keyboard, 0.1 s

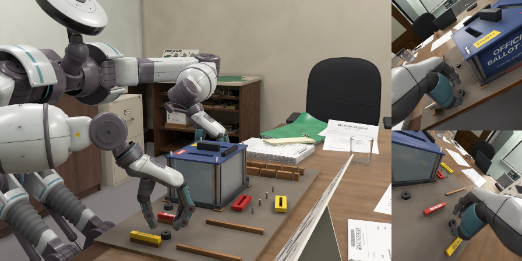R -77 421 959, 0 100 0, 100 0 6, 34, tips 21 31 153, 34 85 155, 9 85 155. L 49 421 1444, 0 100 0, -89 0 45, 33, tips 21 -31 153, 34 -85 154, 9 -85 154. Base. Camera 1223, 0 21 98, 100 1 0

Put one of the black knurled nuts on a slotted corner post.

R> f2 L> f3 x1
